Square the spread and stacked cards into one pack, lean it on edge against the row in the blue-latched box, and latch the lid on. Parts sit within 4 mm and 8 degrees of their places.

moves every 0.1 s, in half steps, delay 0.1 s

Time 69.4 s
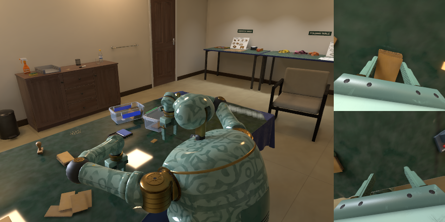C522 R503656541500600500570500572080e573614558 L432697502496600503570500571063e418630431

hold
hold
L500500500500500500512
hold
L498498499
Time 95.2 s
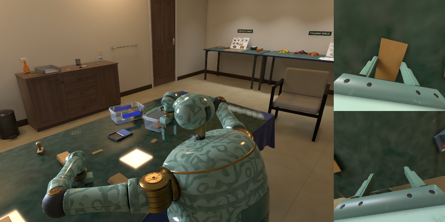C522 R503656542500600500570500572080e573614558 L399699466500600499594500533063e412636396

hold
L501484498
L508468503500498500500
L537462527500488500500
L572464554500476500500e497472546
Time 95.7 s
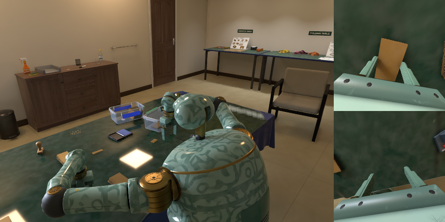C522 R503656542500600500570500572080e573614558 L399696466500600500594500534063e412634396

L591474567500470500500
L597484569500468500500
L597492569500468500500
L598496571500466500500
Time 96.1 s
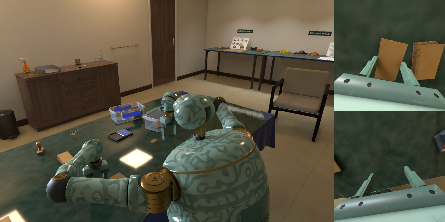C522 R503656542500600500570500572080e573614558 L416691479499600500586501551063e412629408

L593496569503468499500
L583500560503472499500
L551514536503484499500
L519528513
